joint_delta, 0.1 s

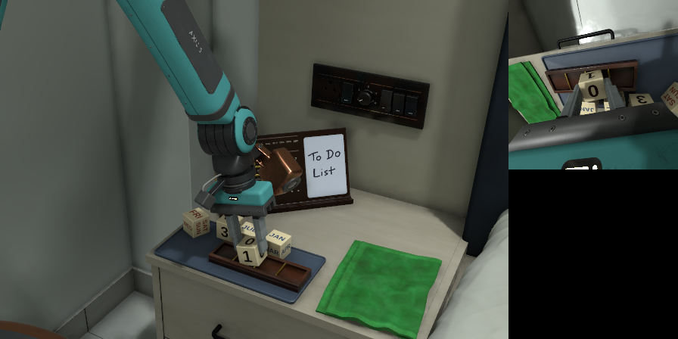R joints 32 18 133 -24 27 -1, 511 -328 53, -3 -20 -98, 16 97 -20, 39. Camera -389 -588 706, 85 24 -47, 28 -96 1

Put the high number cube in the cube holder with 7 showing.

R518495489621521385461
